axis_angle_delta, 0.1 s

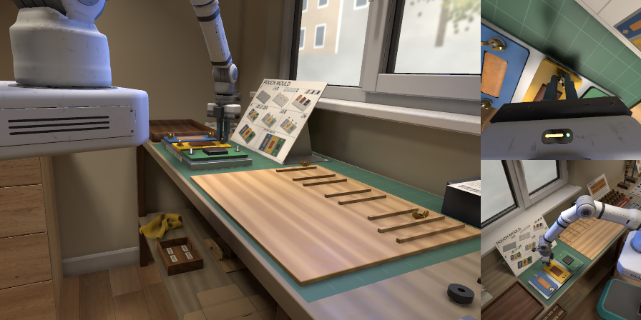R 623 276 55, 0 0 -100, 36 -93 0, 14. Base. Camera -95 -633 270, 64 73 -24, 76 -65 5

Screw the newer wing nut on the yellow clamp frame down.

position: 0.0 0.0 0.0; rotation: 0.00 0.00 -1.00 27.8; gripper: 0.0
base: 0.0 0.0 0.0
